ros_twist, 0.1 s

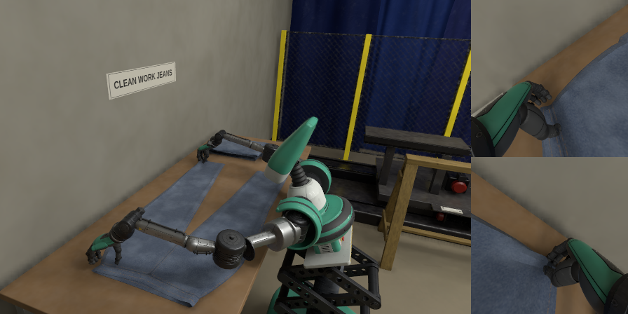R 806 -418 814, 3 0 -100, 99 -10 3, 0, tips 18 45 121, 21 61 125, 4 59 125, -13 55 122, -27 56 110. L 727 528 827, 5 0 -100, -99 -14 -5, 57, tips 15 -13 124, 21 -84 125, 4 -86 125, -13 -86 122, -27 -85 110. Base. Camera 14 1230 1620, 31 -87 -39, -94 -35 4

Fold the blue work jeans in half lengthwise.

right_twist: {linear: {x: 0.000, y: 0.000, z: 0.000}, angular: {x: 0.00, y: 0.00, z: 0.00}}
right_gripper: {position: 0.000}
right_thumb: {thumb_x: 0.000, thumb_y: 0.000, thumb_z: 0.000}
right_index: {index_x: 0.000, index_y: 0.000, index_z: 0.000}
right_middle: {middle_x: 0.000, middle_y: 0.000, middle_z: 0.000}
right_ring: {ring_x: 0.000, ring_y: 0.000, ring_z: 0.000}
right_little: {little_x: 0.000, little_y: 0.000, little_z: 0.000}
left_twist: {linear: {x: -0.003, y: -0.002, z: -0.013}, angular: {x: 0.00, y: 0.00, z: 0.00}}
left_gripper: {position: 0.063}
left_thumb: {thumb_x: 0.000, thumb_y: 0.000, thumb_z: 0.000}
left_index: {index_x: 0.000, index_y: 0.000, index_z: 0.000}
left_middle: {middle_x: 0.000, middle_y: 0.000, middle_z: 0.000}
left_ring: {ring_x: 0.000, ring_y: 0.000, ring_z: 0.000}
left_little: {little_x: 0.000, little_y: 0.000, little_z: 0.000}
cmd_vel: {linear: {x: 0.000, y: 0.000}, angular: {z: 0.00}}
